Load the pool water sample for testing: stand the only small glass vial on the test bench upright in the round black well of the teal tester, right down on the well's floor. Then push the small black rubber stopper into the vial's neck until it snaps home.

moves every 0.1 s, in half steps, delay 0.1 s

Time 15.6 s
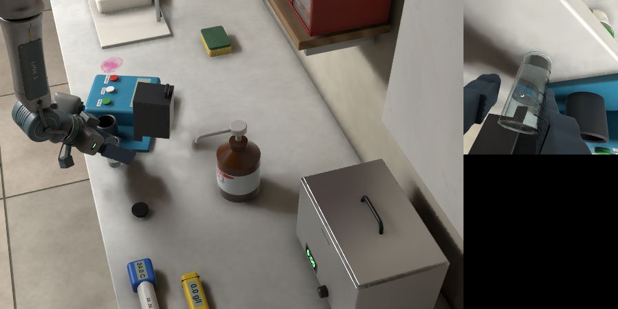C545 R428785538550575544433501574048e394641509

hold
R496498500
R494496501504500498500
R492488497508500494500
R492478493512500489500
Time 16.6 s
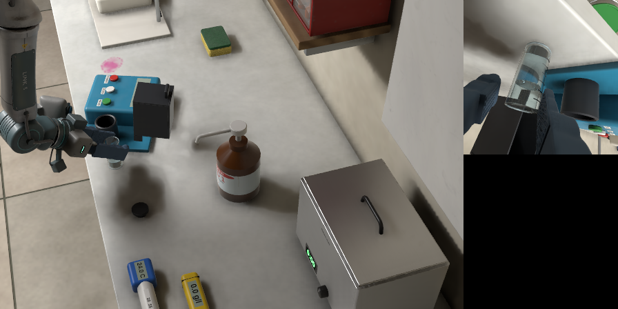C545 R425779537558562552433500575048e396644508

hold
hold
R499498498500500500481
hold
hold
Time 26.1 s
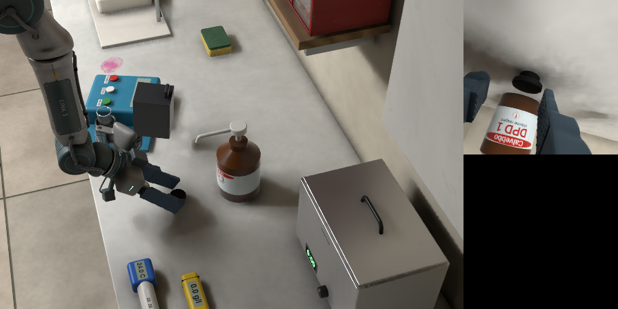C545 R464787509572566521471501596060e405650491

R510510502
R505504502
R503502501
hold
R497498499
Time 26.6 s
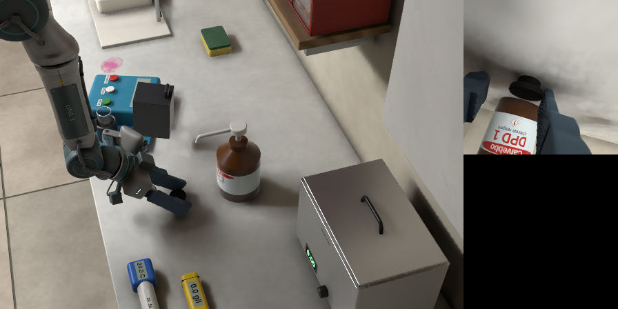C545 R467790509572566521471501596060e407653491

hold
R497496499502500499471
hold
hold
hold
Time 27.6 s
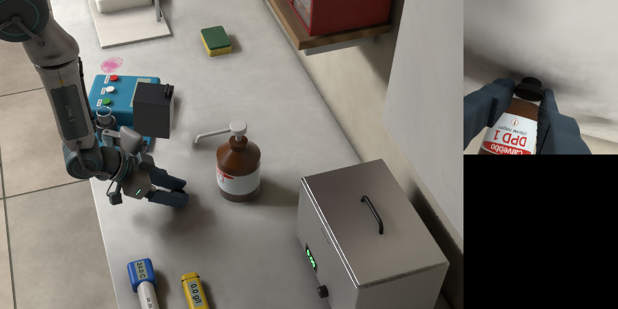C545 R467790509572565522471500596032e407653491

R490482507501494493500
R473466514502492490500
R456450520503490487500
R438444532503488489500
R428444544504486491500
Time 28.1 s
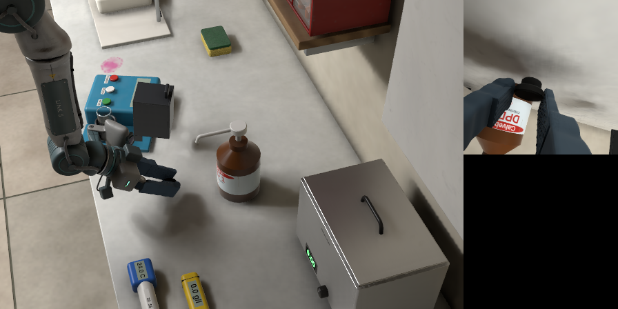C545 R462784512575560526466501594032e405650493

R424446553504484491500
R422452558504484494500
R423456564504484494500
R425456568505482493500
R428460571508480494500
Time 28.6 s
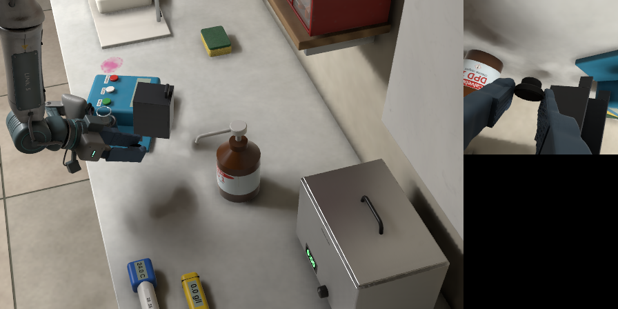C545 R440769528575553539453501588032e397641503

R430464574508480494500
R433470580507480492500
R439476583508480489500
R451486579510482488500
R463496568511486490500
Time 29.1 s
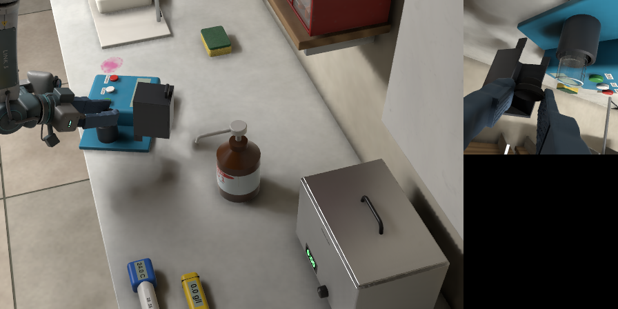C545 R423762549570545555438500578032e387638518

R478504545507490492500
R490508525505494493500
R497506508
hold
hold
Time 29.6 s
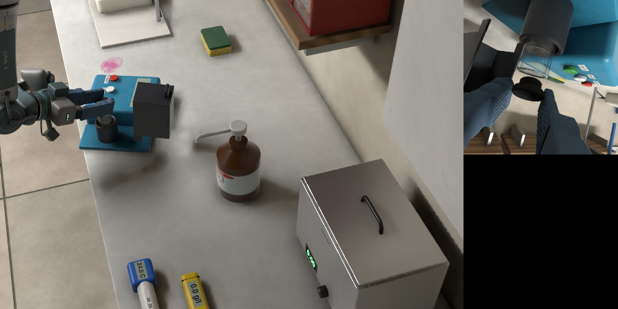C545 R420763558569538562433501574034e384645526

hold
hold
hold
hold
R501496497
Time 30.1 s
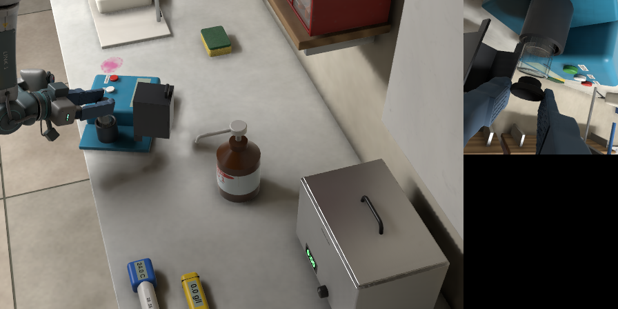C545 R420763558569538562433500574036e384645526

hold
hold
R498498496
hold
R498500496
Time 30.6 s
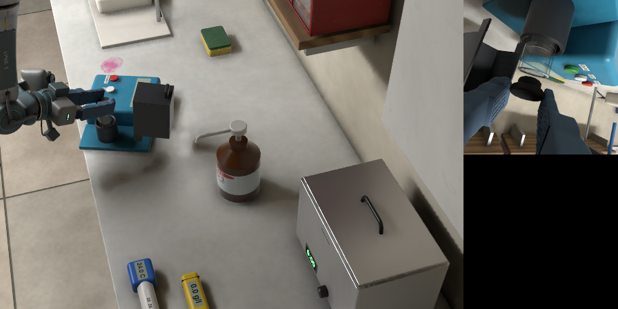C545 R420763558569538562433500574036e384645526

R497506495
R495508494
R494504492
R494500492
R494500492
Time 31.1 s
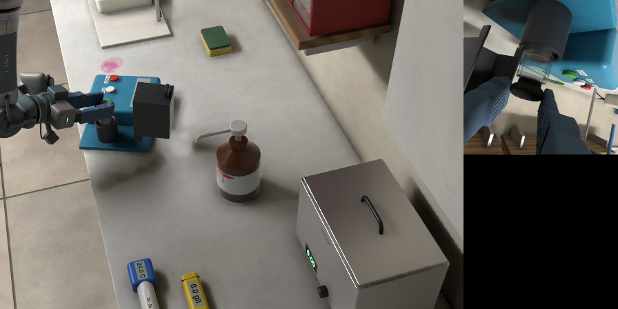C545 R419765557569538562433500574036e384647526

R495500494497500504500
R496502497490500512500
R500502500484500517500
R502502499481500519500
R502502499481500519500
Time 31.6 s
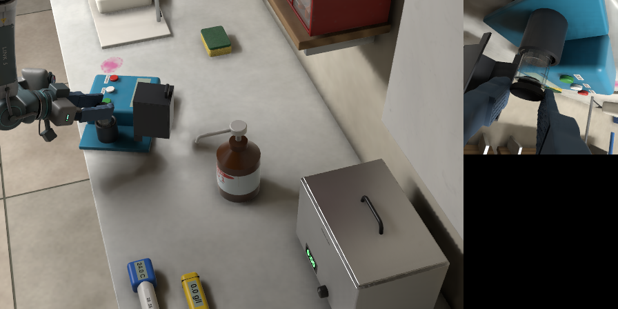C545 R419766557566546559433500574036e383642525

R500502500483500520500
R500502500484500517500
R502502499487500514500
R502504499493500508500
R502504499497500504500
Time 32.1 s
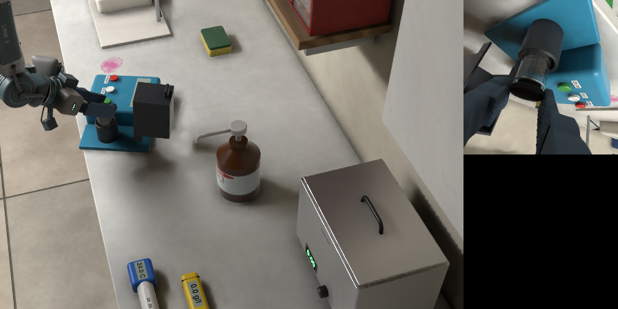C545 R419768557557565550433501574036e379631521

R502502499
hold
hold
hold
R499498498500500500516
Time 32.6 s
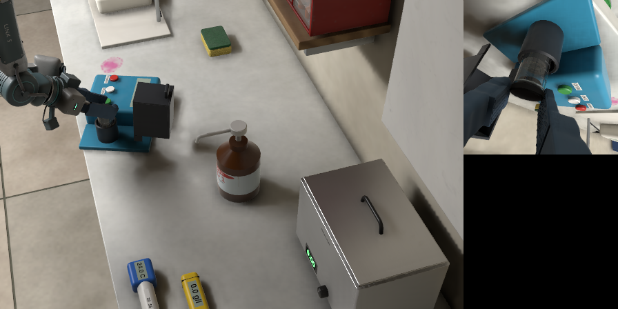C545 R420769558556566550433501574036e379631521

hold
hold
hold
R497496499
R497494499
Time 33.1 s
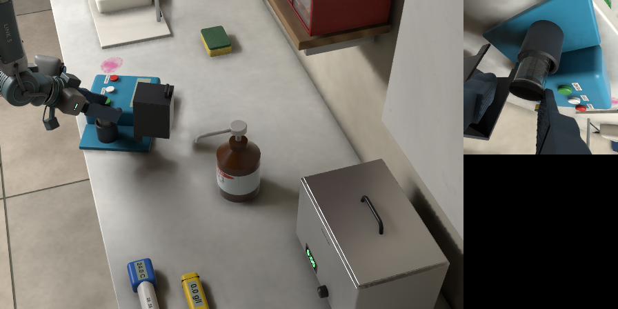C545 R420769558556566550433501574052e379631521

R496484500
R497470499
R500468491
R507474478
R512486471
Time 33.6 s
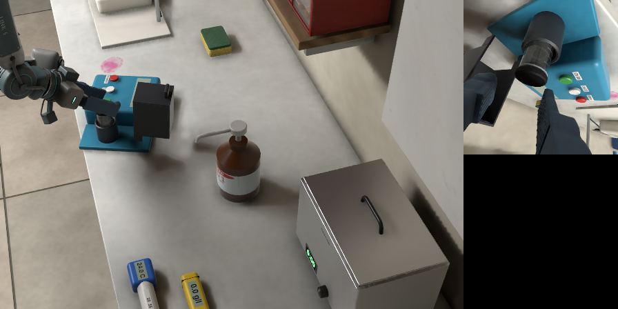C545 R420764557556566550433501574052e377627520

R518494473
R514504479
R507510487
R502514495
R499514498
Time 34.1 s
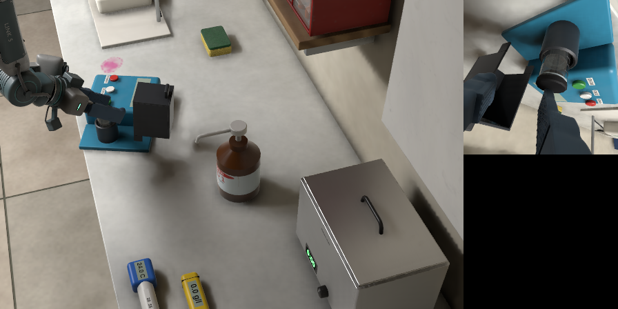C545 R423764552556566550433501574052e380627515

R496516497
R498522496
R498522496
R496524497
hold
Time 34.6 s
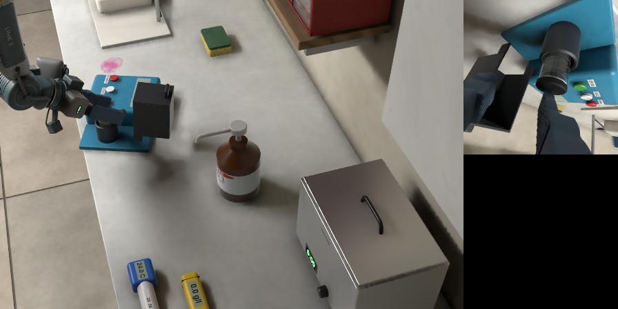C545 R423765552557565551433500574052e382629516

hold
R496506497497500504538
R496486497
R496468497
R491450491
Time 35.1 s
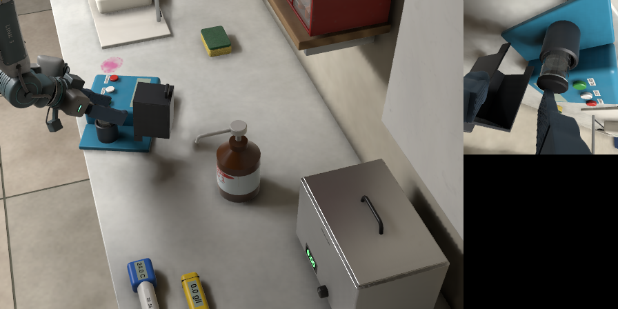C545 R424764552556566550433500574071e381627515

R479442481
R471442474
R469446471
R469454471
R476468476
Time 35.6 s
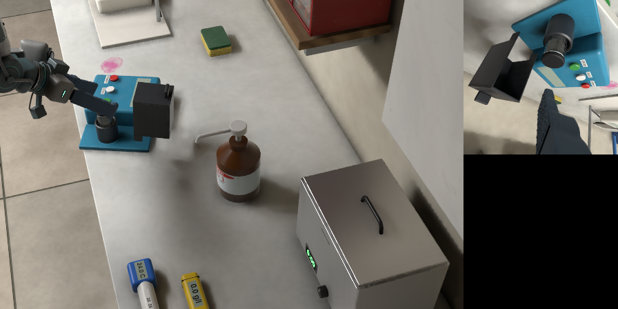C545 R417750547556566550433500574090e373614509

R486480485
R494490492
hold
hold
R497496499
hold
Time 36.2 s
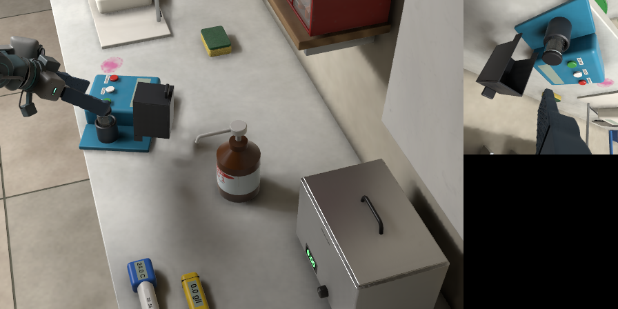C545 R415747545556566550433500574090e370610505

hold
hold
hold
hold
hold
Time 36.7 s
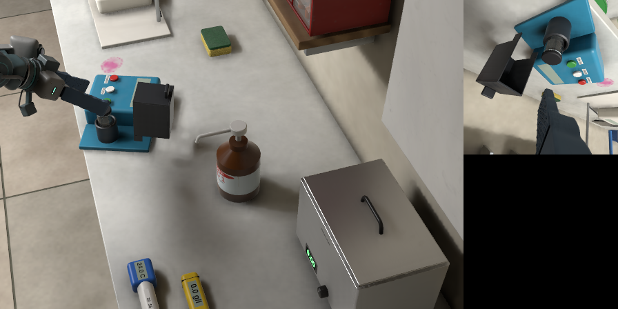C545 R415746545556566550433500574090e369609505

hold
hold
hold
hold
hold
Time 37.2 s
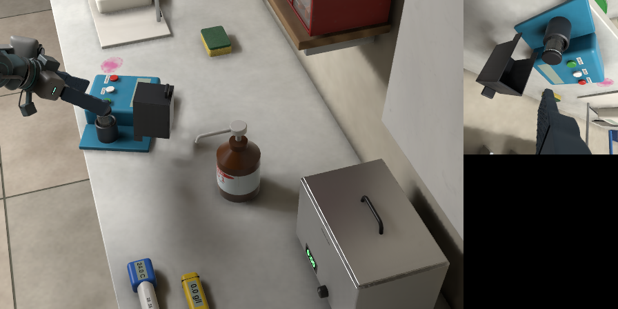C545 R415746545556566550433500574090e369609505

done
